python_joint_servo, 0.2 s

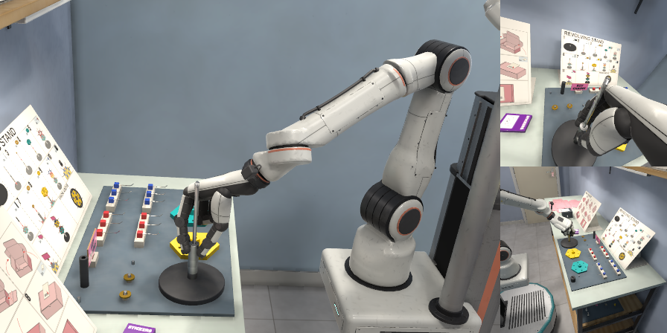R joints -25 -16 133 -55 42 87, 529 143 107, 21 25 -94, 81 -58 2, 10, tips 16 52 176, 34 79 177, 9 87 179, -14 61 79, -31 59 72. Torso joints 334. Base. Camera 543 1111 721, -11 -91 -40, -99 8 9
arm.servo_j([-0.436, -0.271, 2.313, -0.962, 0.725, 1.512])
arm.gripper.move(0.010)
arm.move_thumb(0.016, 0.052, 0.176)
arm.move_index(0.034, 0.079, 0.177)
arm.move_middle(0.009, 0.087, 0.179)
arm.move_ring(-0.014, 0.061, 0.079)
arm.move_little(-0.031, 0.059, 0.072)
torso.move(0.334)
base.move(0.000, 0.000, 0.000)

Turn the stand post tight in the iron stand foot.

arm.servo_j([-0.543, -0.195, 2.246, -1.125, 1.002, 1.771])
arm.gripper.move(0.000)
arm.move_thumb(0.027, 0.082, 0.165)
arm.move_index(0.031, 0.066, 0.172)
arm.move_middle(0.008, 0.066, 0.170)
